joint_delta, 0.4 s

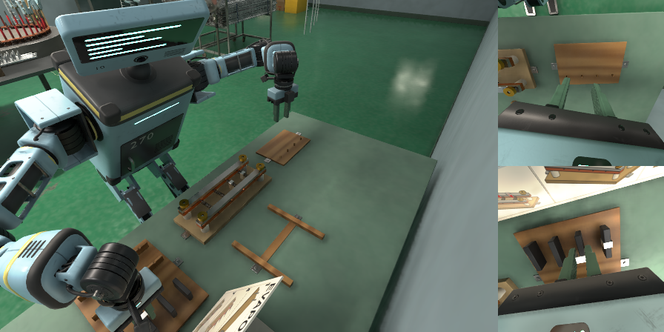R joints 109 57 -76 90 84 -94 32, 552 -381 48, 0 0 -100, -1 -100 0, 16. L joints 134 76 -88 121 100 -101 -149, 409 375 154, 0 0 -100, 26 97 0, 41. Torso joints 350. Base. Camera 881 -410 674, -48 59 -65, 79 62 -2

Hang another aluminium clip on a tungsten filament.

R554476511565538436591498 L499500499500499501500500 T501 B500500500
